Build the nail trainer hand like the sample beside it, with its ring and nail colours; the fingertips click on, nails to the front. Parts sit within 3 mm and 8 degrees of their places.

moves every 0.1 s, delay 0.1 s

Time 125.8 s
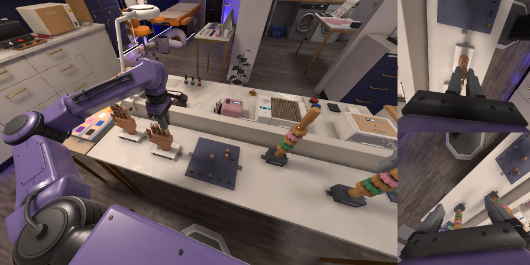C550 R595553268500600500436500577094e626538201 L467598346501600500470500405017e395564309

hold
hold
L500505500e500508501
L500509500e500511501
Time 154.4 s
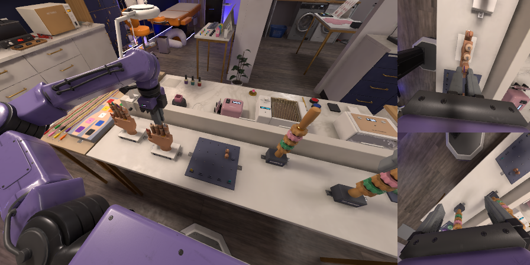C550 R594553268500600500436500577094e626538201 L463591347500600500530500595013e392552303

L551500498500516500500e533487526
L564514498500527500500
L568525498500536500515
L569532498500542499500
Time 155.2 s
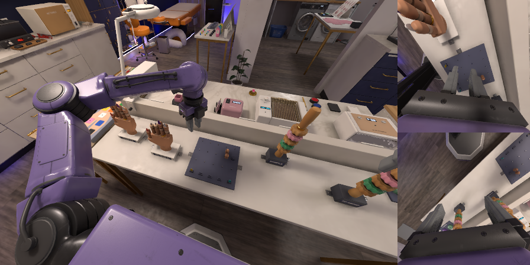C550 R594552268500600500436500577094e626538201 L499602346499600500582501558028e417549321

L565544497500545499500e555532519
L563546497501545499500e557535515
L562548498501545498500
L559551498501543499500
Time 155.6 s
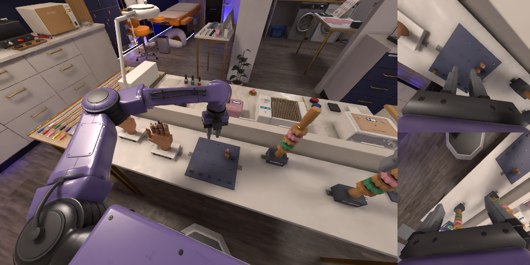C550 R594552268500600500436500577094e626538201 L519615345499600499599501513028e435558327

L552551498500537499500
L541549498500527499500e539535497
L528540499501516499500e526529496
L515526499501508499500
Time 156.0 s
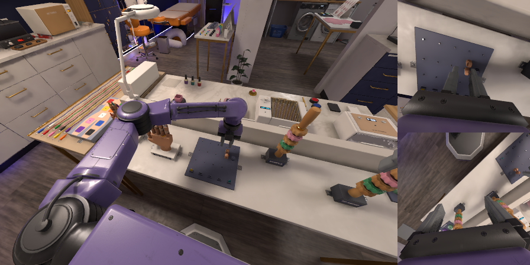C550 R594553268500600500436500577094e625538201 L535631344499600499597500475028e452570328

hold
hold
hold
hold
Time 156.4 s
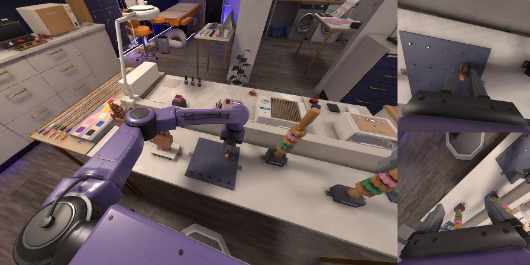C550 R594553268500600500436500577094e626539201 L538636344500600500595500470028e456575328

L500508501500497500500
L500516500500495500500
L500522500
L500522500
L500518500
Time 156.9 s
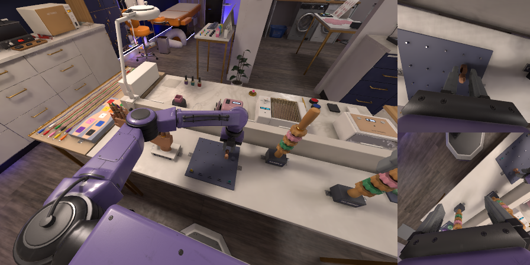C550 R594553268500600500436500577094e626539201 L538640344500600500596500474028e456576327

L500513500
hold
hold
hold
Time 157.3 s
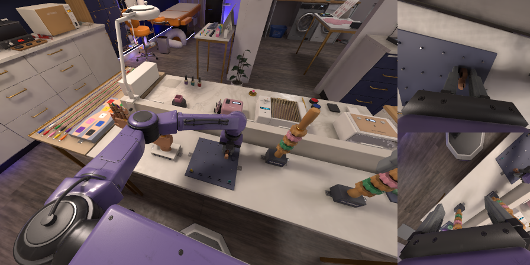C550 R594553268500600500436500577094e626539201 L538645344500600500597500474028e457579327

L499500500500500500473
hold
hold
hold
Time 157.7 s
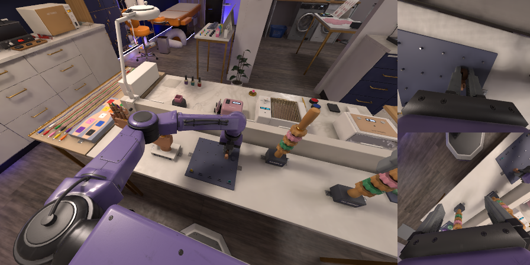C550 R594553268500600500436500577094e626539201 L538645344500600500597500474017e456579327

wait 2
L500485500e496495501
L498469500500499499500e495487503
L494449500500495499500e489476504
L488438500500491500500e485466504
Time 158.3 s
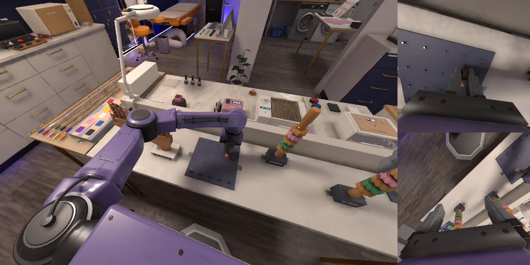C550 R594553268500600500436500577094e626538201 L537639344500600500597500475017e456577327

L480434501500485500500e481460503
L474436502500480501500e476460501
L468441503499476501500
L464445503499474501500
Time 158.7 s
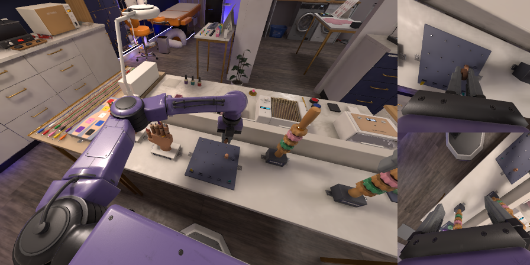C550 R594552268500600500436500577094e626538202 L532619345501600501600499491017e450565329

L459449503499473500500
L456452503499473500500
L452456503499473500500e458472489
L450459504499473501500e458476487
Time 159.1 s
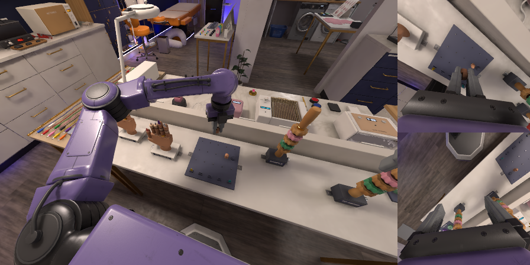C550 R594552268500600500436500577094e626538201 L519603346501600501598499519017e438554327

L448463504499473501500e457480485
L446466505499473501500e456482482
L443469505499473501500e456485480
L442471505499473501500
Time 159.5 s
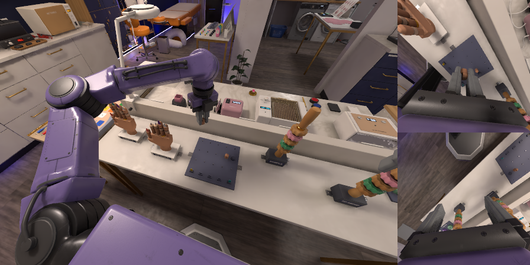C550 R594553268500600500436500577094e626538201 L503591347501600500588499547017e425547323

L440475505499473501500
L439479505500473501500
L437483505500473500500
L436488505500473500500e458507473
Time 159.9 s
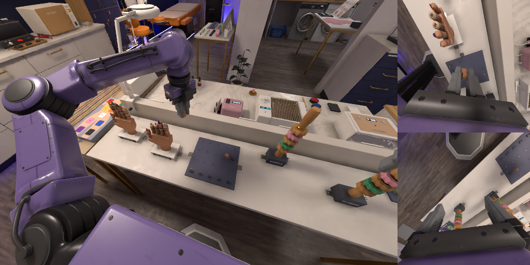C550 R594552268500600500436500577094e626538201 L484583349501600500571499570017e411543315

L435495505499473500500e460514474
L436503505499473501500
L438516505499475501500
L442529505499477501500
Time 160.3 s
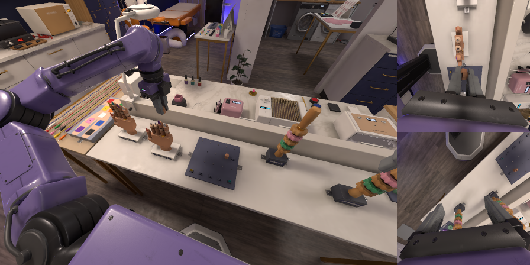C550 R594552268500600500436500577094e626538201 L465582351501600500548499588017e398547307

L456539504499483501500
L471542502500489501500
L486532501500494501500
L494518500
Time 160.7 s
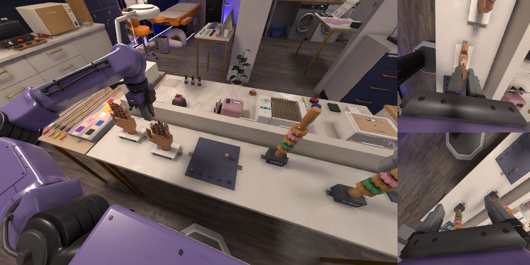C550 R595552268500600500436500577094e626538201 L451593352500600500531500595017e389555300

hold
hold
hold
hold
L500505500
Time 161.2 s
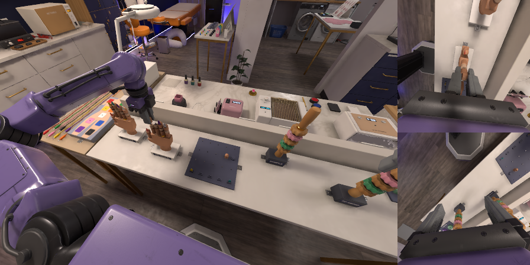C550 R594552268500600500436500577094e626538202 L450596352500600500530500595017e387557299

L501509500
L501512500
L500512500
L500511500
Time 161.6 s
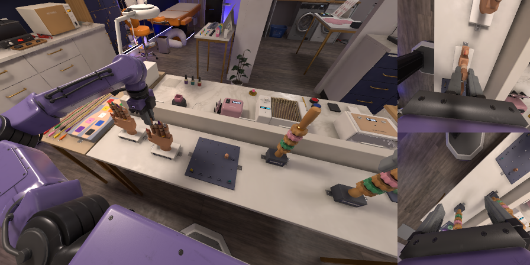C550 R594552268500600500436500577094e626538202 L450598352500600500530500595017e387557299

L500513500
L500513500
L500514500
L500511500
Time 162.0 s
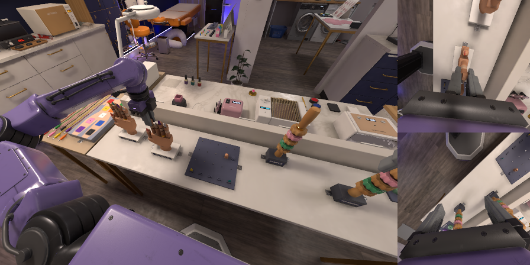C550 R594553268500600500436500577094e626538202 L450599352500600501530499595017e387558299

L500510500
L500505500
L500500500
L500499500
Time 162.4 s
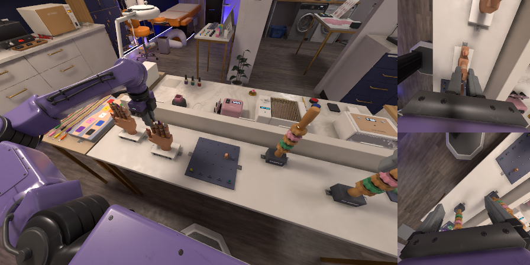C550 R594553268500600500436500577094e626538202 L450599352500600501530499595017e387558299

hold
L500498500
hold
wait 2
L500498500500500500510
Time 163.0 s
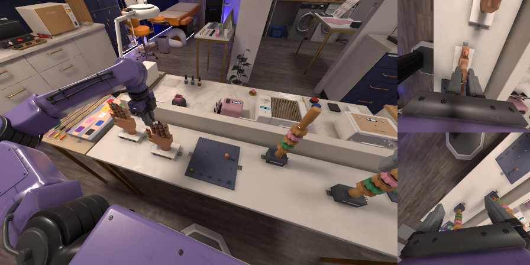C550 R594552268500600500436500577094e626538201 L450599352500600500530500595017e387557298

hold
hold
hold
L500493500
L500480500
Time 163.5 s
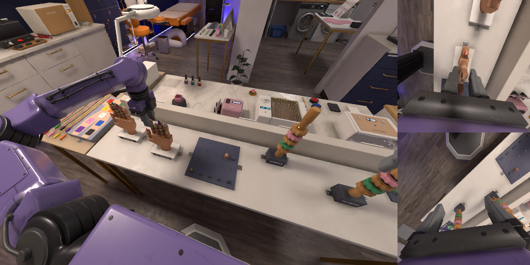C550 R594552268500600500436500577094e626538201 L450599352500600500530500595027e387557299

L505467496
L514459489
L527465479
L540481469e511485509
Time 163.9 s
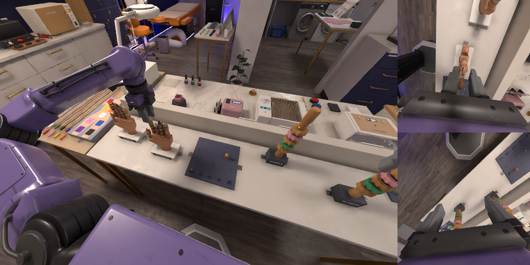C550 R594552268500600500436500577094e626538201 L452591351500600500530500596027e388554299

L548502463500500500486
L552519460
L551531460
L549539462
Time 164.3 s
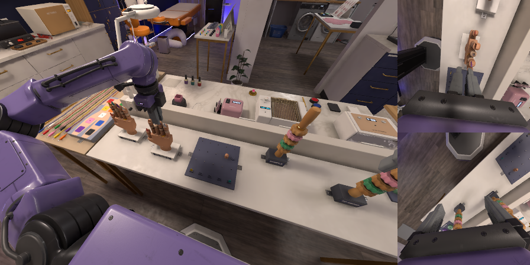C550 R594552268500600500436500577094e626538202 L465588341500600500530500596013e392550303

L546545464
L544550466e524503523
L540554469
L537559472
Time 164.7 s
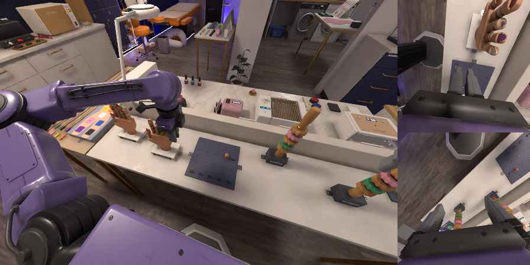C550 R594552268500600500436500577094e626538202 L480600329499600500530500596013e399548309

L532562475
L527566479e526518523
L520564484e522523520
L513559489e518525516
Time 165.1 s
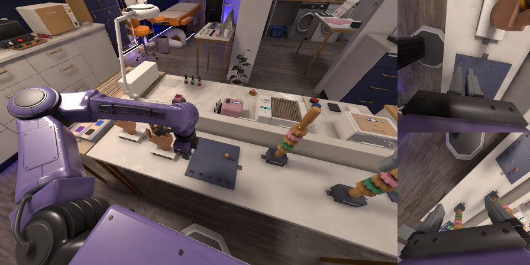C550 R594552268500600500436500577094e626538201 L490619321499600500530500596013e408551316

L507544494e510519510
L503527497e504512505
hold
hold
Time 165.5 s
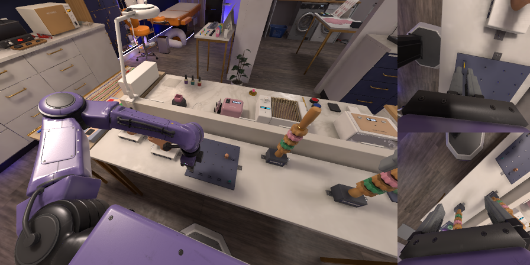C550 R594552268500600500436500577094e626538201 L494635318500600500530500596013e413557320

hold
hold
L500506500
L500511499
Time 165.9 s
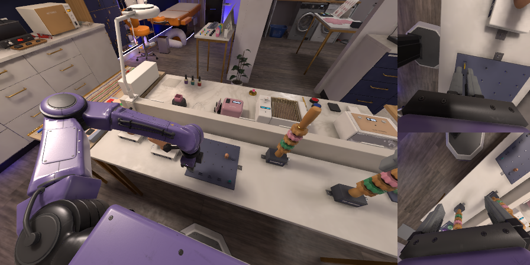C550 R594552268500600500436500577094e626538201 L494635318500600500530500595013e413557321

L500514499
L500514500
L500511500
L500507500
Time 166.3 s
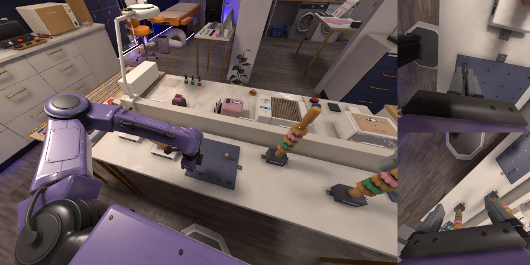C550 R594552268500600500436500577094e626538201 L494640318500600500530500595013e414559321

hold
hold
hold
L500500500500500500487
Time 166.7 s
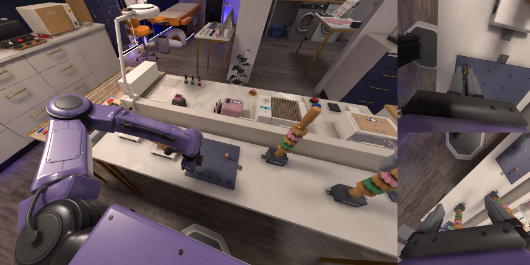C550 R594552268500600500436500577094e626538202 L494641318500600500530500595013e414559321

hold
hold
hold
hold
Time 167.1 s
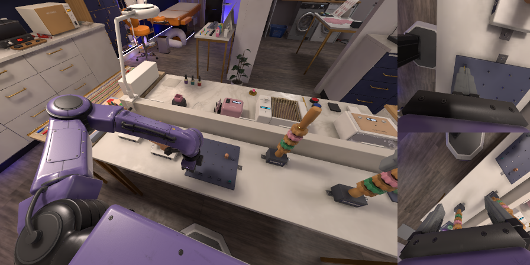C550 R594552268500600500436500577094e625538201 L494641318500600500530500595000e414559321

hold
L498488499
L496474501
L490457506e483485489
L483447512e475484483
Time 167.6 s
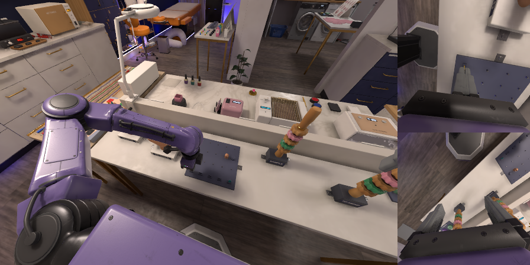C550 R594552268500600500436500577094e625538201 L493637318500600500530500595000e413558321

L476442518e468484478
L471442522e469487476
L468443524
L466444525
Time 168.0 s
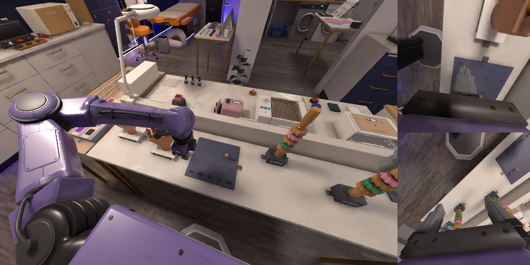C550 R594552268500600500436500577094e626538201 L486619324501600500530500595000e405553315

L464446526
L462447528
L461449530
L460450531
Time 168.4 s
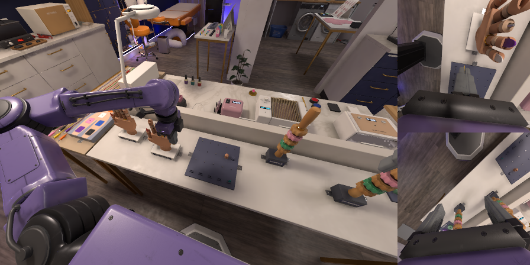C550 R594553268500600500436500577094e626538202 L475602332501600500530500596000e396551307

L458453532
L456457533
L455466533
L457477532
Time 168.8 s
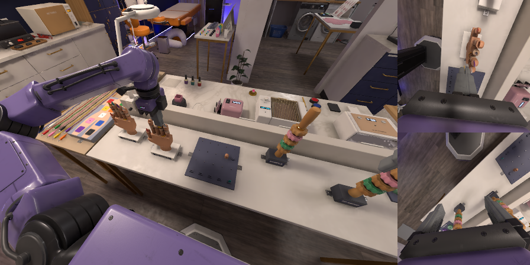C550 R594553268500600500436500577094e626538202 L462588342501600500530500595000e391550302

L466495526e493510495
L477510518
L488515509
L494510504
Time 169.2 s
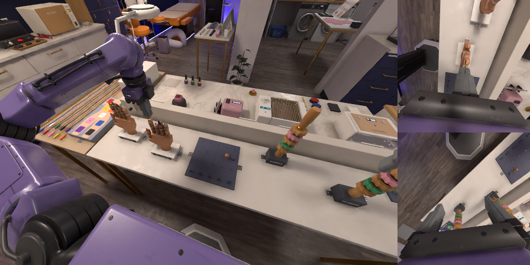C550 R594552268500600500436500577094e626538201 L452586350501600500530500595000e389552299

L498504501
hold
hold
hold
L500501500
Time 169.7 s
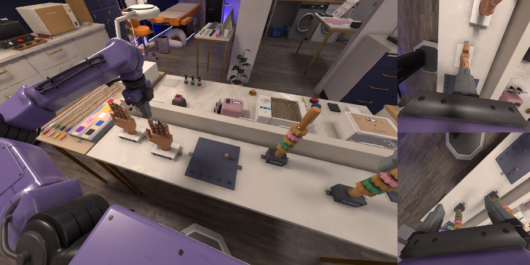C550 R594552268500600500436500577094e626538201 L451588350500600500530500595000e388554299

L500503500
L500506500
L501507501
L501507502
L500507501
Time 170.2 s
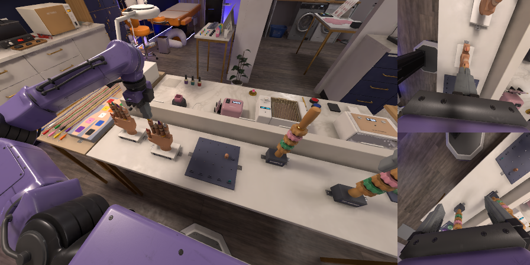C550 R594552268500600500436500577094e626538202 L451589350500600500530500596000e388554299

L500507501
L500508500
L500508500
L500508499
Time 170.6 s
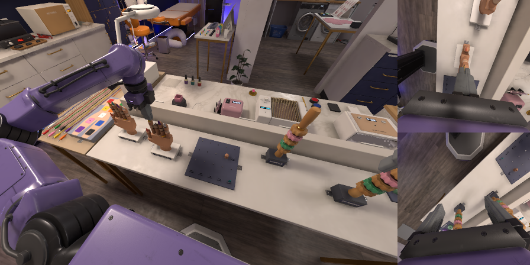C550 R594552268500600500436500577094e626538202 L451591351500600500530500596000e388555299

hold
hold
L500501500
hold
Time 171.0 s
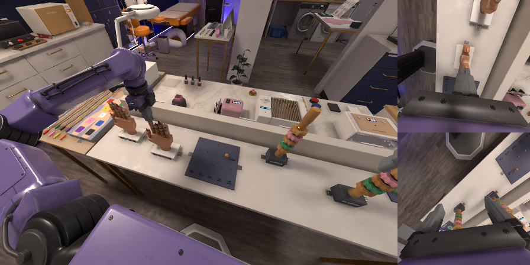C550 R594552268500600500436500577094e626538202 L451593350500600500530500595000e387556299

hold
L500501500500500500512
hold
hold
hold
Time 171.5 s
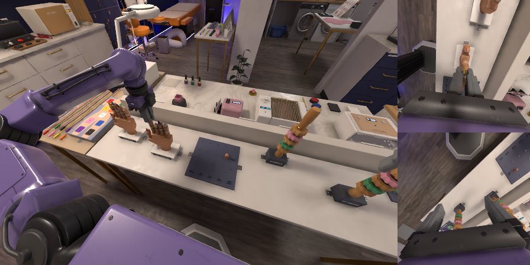C550 R594552268500600500436500577094e626538201 L451593350500600500530500595013e387556299

L501493500
L503481499
L515474498500498500500
L532476495500493500500
L551487492500484500500
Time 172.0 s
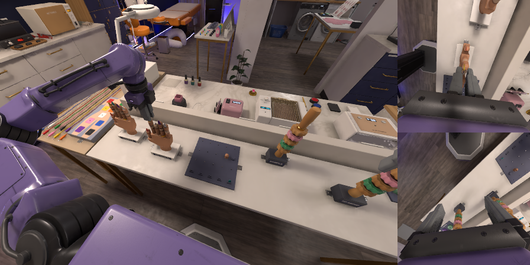C550 R594552268500600500436500577094e626538201 L452589350500600500529500596013e388554299

L563502490500473500500e532476525
L569515489500465500510
L570525489500460499500
L569531489500458499500
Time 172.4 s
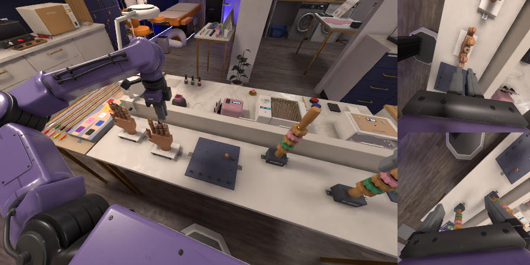C550 R594553268500600500436500577094e626538202 L469587348500600500507500600018e397546307

L568534489500457499500e550484526
L568537489500457499500
L567539489500457499500
L566541490500457499500
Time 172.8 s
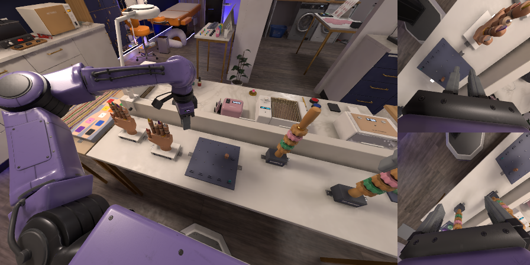C550 R594552268500600500436500577094e626538202 L491597344499600500462500592023e413540315

L564543490500457499500e562495517
L563545490500457499500e563500515
L562546490501457499500e565505512
L560549491501458499500e566508509
